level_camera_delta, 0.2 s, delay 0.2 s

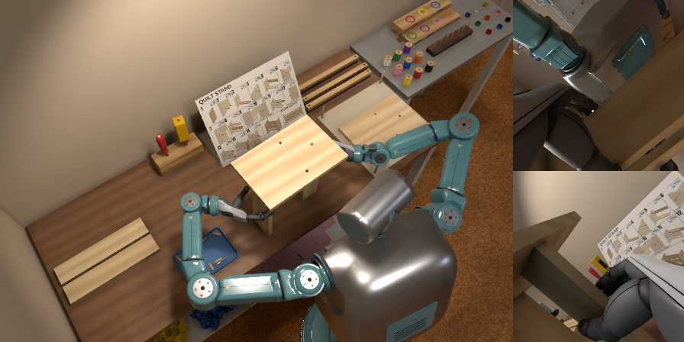R 175 1345 834, -80 0 -60, -60 0 80, 38, tips 15 20 124, 21 73 126, 4 74 126. L -15 1348 693, 80 1 60, -60 0 80, 96, tips 15 12 123, 21 -106 124, 4 -106 125. Base. Camera 2397, -2 86 51, 100 2 0

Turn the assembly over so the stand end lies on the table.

R500499500500500500483t500509500i500490500m500490500 L500500500500500500476t500492501i500508501m500511500 B500500500
